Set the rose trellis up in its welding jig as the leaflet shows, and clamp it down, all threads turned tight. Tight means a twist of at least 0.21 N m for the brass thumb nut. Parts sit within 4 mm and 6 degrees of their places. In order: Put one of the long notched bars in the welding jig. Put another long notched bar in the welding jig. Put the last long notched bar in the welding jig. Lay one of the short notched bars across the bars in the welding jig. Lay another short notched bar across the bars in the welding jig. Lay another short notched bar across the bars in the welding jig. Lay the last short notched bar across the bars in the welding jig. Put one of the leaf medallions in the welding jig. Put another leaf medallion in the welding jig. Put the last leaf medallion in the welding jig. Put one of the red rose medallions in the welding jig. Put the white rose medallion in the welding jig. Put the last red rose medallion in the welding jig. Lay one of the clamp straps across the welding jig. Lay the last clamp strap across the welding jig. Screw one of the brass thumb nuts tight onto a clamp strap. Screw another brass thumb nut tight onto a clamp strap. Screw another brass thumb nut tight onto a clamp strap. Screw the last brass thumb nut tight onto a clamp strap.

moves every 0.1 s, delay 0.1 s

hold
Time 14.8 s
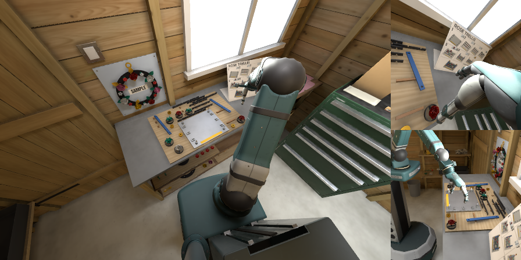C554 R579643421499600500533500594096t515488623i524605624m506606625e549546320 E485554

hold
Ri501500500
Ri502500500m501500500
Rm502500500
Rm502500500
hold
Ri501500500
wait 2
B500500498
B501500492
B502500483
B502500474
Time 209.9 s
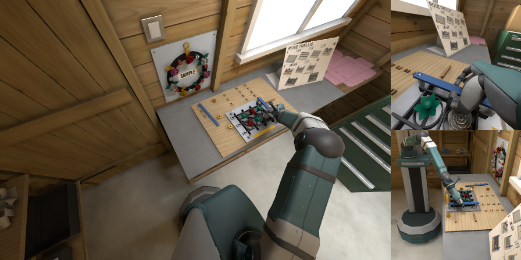C563 R624682383477584550589498546007t518531607i519561609m507544563e581584281 E563563

hold
hold
hold
hold
R500500499t502512494i502488494
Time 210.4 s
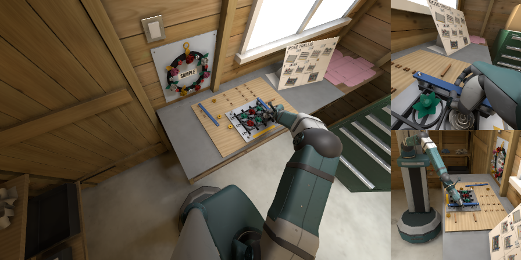C563 R624684383477584550589498546007t518531607i519561609m507544563e581585282 E563563

Rt499500500i500499500
Rt500498500i500502500
Rt499495500i499504500
Rt499493501i499508499m500499503
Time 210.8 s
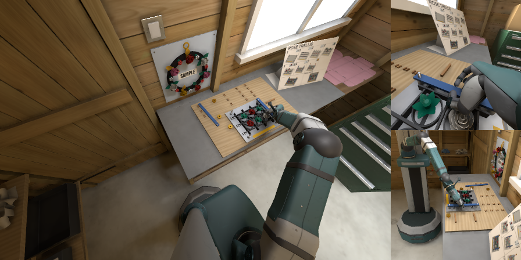C562 R624684383477584550589498546006t519531607i519561609m507544563e581585282 E563563

Rt498493501i499505499m500500506
Rt498495499m500498507
R499501500t497497499m500500506
Rt497498499m500500505
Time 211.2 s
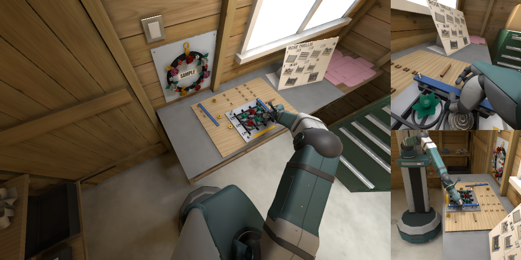C562 R624683383477584550589498546015t519525607i518567608m507544568e581585282 E563563

Rm500501504
Rt497499500
hold
R499494500
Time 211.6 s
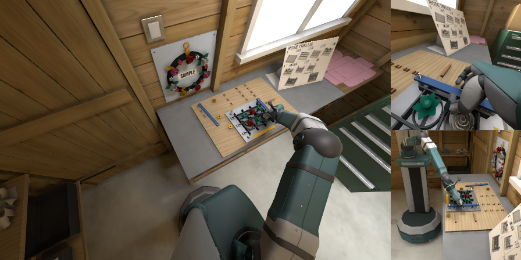C562 R624683383476584550589498546016t518524606i518567608m507544574e581585282 E563563

R497482500
R486476506501498500500t499500499i499499499
R470482515501495500500t501504499i500496498m500500499
R457492522502493500500t502503500i500501500m499500500
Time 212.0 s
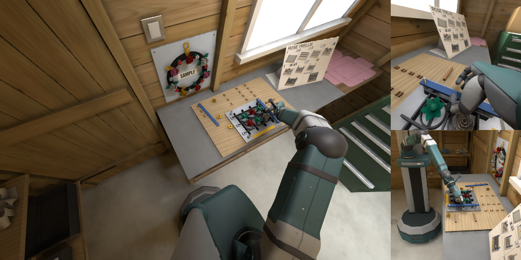C562 R620677385475583550588498547016t516524606i517567607m507544574e580581281 E563563

R451498525502493501500t501502500i500498500
R450499525502493501500t501500501i500502501m500500501
R450500525502493501500
R450501525502493501500
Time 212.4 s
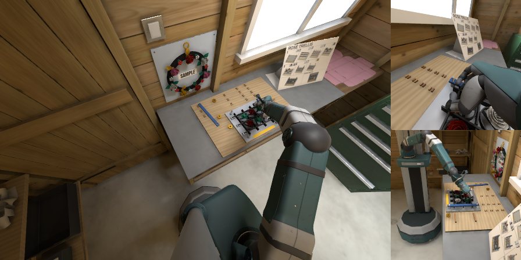C562 R601676395470582549583497556013t517527606i518566607m506544574e572581284 E563563

R451500524502494501500
R458499521502494501500
R467500517502496501500
R478500511501497501500
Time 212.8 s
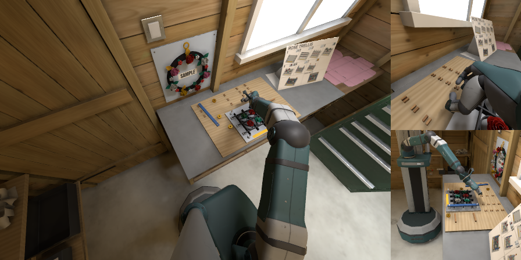C562 R583676404465580548578496563014t517526607i518567608m506544574e564585288 E563563

R489500505
hold
hold
hold
B497500500
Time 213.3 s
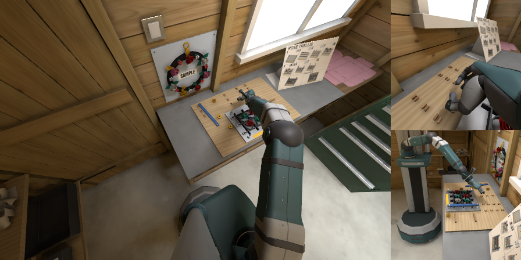C562 R578676406463580548577497564014t517526607i518567608m506544574e562587290 E563563

B487500500
B474500501
B460500502
B449500503
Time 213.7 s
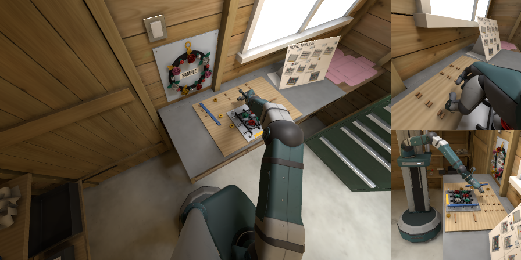C563 R578676406463580548577497564014t517526607i518567608m506544574e561587289 E563563

B440500503
B436500503
B434500504
B437500504
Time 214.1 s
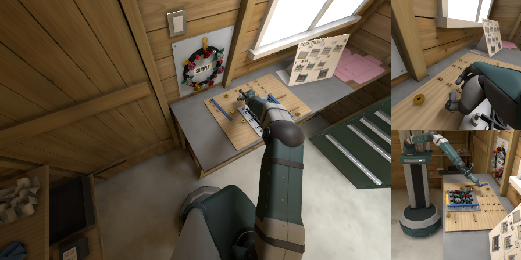C562 R578676406463580548577497564014t517526607i518567608m506544574e562587290 E563563

B442500504
B452500503
B463500502
B476500501
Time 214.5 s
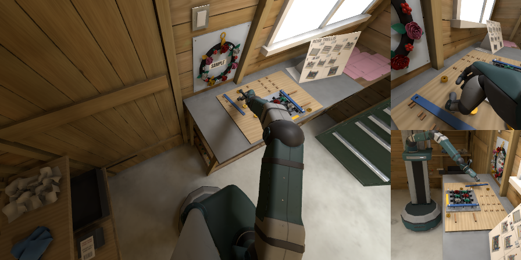C562 R579675406464580548577497564014t517526607i518567608m506544574e562587290 E563563

hold
hold
hold
hold
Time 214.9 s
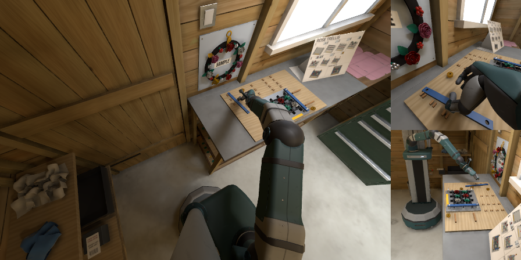C562 R579676406463580548577497564014t517526607i518567608m506544574e562587290 E563563

hold
hold
R500502500
R499513499501500501500
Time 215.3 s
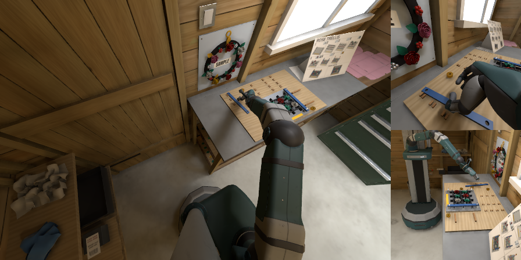C562 R578676406463580548577497564014t517526607i518567608m506544574e562587289 E563563

R498525498501501501500
R498530498501501501500
R499527498502501501500
R499521498
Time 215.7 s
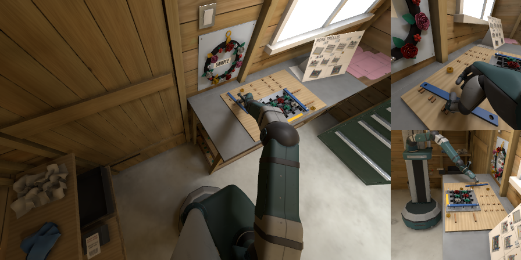C563 R578684406463579549577497563014t517526607i518567608m506544574e562592291 E563563

R500516499
R500513500
R501513500
R501508500
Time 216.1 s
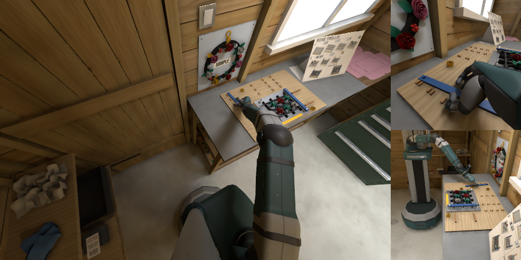C562 R577691406463578550578497563014t517526607i518567608m506544574e562598292 E563563

hold
hold
R500503500t499504501i500495500
hold
Ri500495500
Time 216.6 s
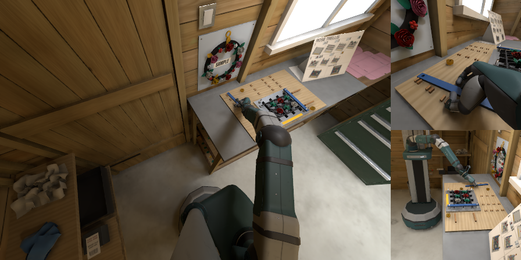C562 R577693406463578550578497563012t518528606i518566608m506544574e562599293 E563563

Rt500502500i501495500
Rt500502501i500499500
Rt500498500
Rt501506497i501492496m500500498
Rt502514493i503484491m500500497
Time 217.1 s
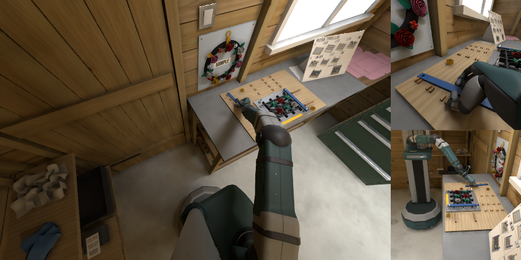C562 R577693406463578550578496563007t517531606i518562608m507544574e562599293 E563563

Rt503520489i505480487
Rm500500497
Rt503521488i505478486m500500497
Rm500500497
Rm500500497
hold
Rm500500497
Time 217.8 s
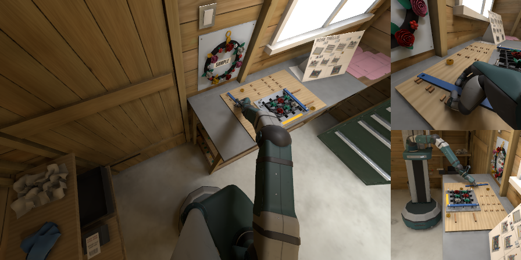C562 R577693406463578550578496563006t517531606i518562608m507544568e562599293 E563563

Rt502516492i504483490
Rt500506497i501493497m500500501
Rt500499500i500501500
Rt500496501i500503500
Ri500504500
Rt500497501
